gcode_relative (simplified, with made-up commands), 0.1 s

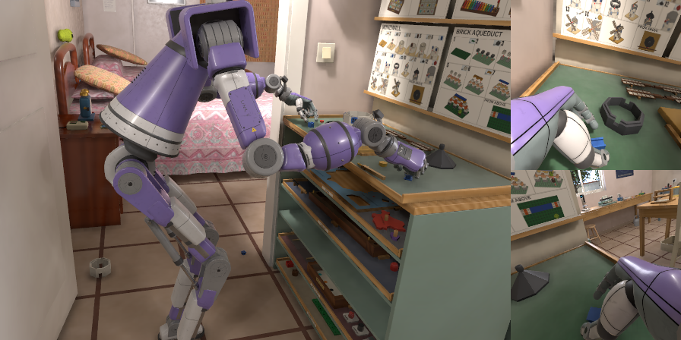R 613 -318 844, 50 50 -71, 71 -71 0, 26, tips 15 17 125, 15 72 126, 6 44 74, -10 40 66. L 569 294 847, 19 -68 -70, -97 -26 -1, 22, tips 15 -22 125, 15 -73 126, 6 -44 74, -10 -40 66. Base. Camera -161 -1262 1235, 29 89 -35, 96 -29 5

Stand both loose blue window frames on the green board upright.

T1 G91 G1 X-0.1 Y-0.2 Z-2.6 A0.0 B0.0 C0.0 S22.2
T1 M100 (index) 0.5 -3.9 -1.0
T1 M100 (middle) 0.0 -0.1 -1.5
T1 M100 (ring) 0.0 0.1 -1.5
T2 G91 G1 X-0.1 Y0.0 Z-2.1 A0.0 B0.0 C0.0 S17.5
T2 M100 (thumb) 0.4 -3.6 -0.4
T2 M100 (index) 0.6 4.1 -0.4
